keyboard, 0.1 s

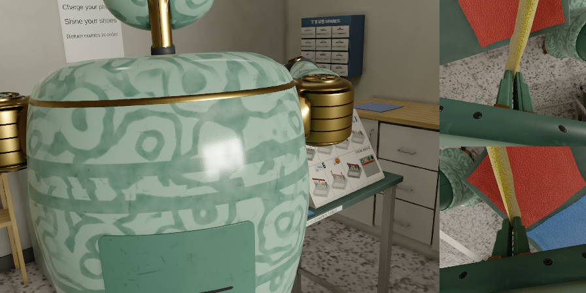R -70 410 1091, 0 100 -1, -14 1 99, 4. L -242 410 1066, 0 100 1, 13 1 -99, 4. Base. Camera 610, -1 27 96, 100 5 0

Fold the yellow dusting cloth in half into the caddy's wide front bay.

R> x1 L> x1 B 1 -21 3.3
